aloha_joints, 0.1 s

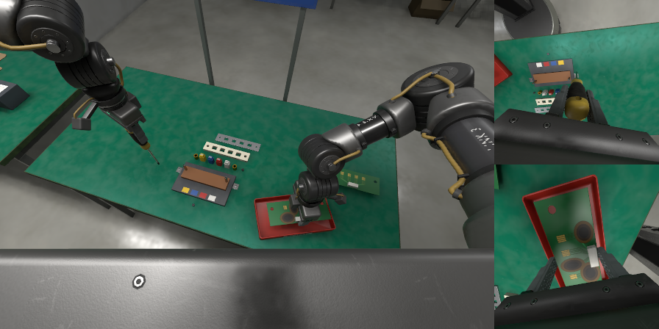R joints 79 19 -123 124 -64 -30 95, 325 -170 865, 1 0 -100, -99 -11 -1, 76. L joints 112 41 -120 116 -70 9 126, 469 298 1076, 0 0 -100, 60 80 0, 32. Torso joints 850. Base. Head 0 60. Camera 112 -1 1529, 50 0 -86, 0 -100 0
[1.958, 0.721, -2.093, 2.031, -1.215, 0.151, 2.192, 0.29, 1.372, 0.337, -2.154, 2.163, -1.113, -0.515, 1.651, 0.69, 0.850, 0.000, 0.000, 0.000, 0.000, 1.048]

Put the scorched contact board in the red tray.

[1.960, 0.730, -2.094, 2.035, -1.215, 0.150, 2.186, 0.00, 1.372, 0.332, -2.150, 2.155, -1.113, -0.502, 1.649, 0.64, 0.850, 0.000, 0.000, -0.005, 0.000, 1.047]
